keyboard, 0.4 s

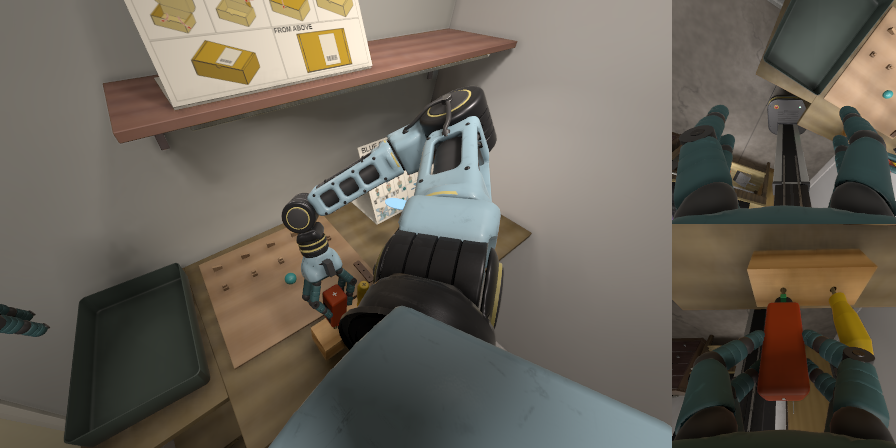R -3 542 291, 29 86 -41, 82 0 57, 35, tips 18 -26 130, 19 25 130, -19 25 130, -19 -26 131. L -425 327 91, 0 100 0, 47 0 88, 112, tips 19 66 131, 19 -66 131, -19 -66 131, -19 66 131. Base. Head -62 45. Camera 1534, 0 71 71, 100 0 0

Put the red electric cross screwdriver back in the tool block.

R> f5 s1 x14 thumb 0 -24 13 index 0 34 29 middle 0 34 30 ring 0 -34 28
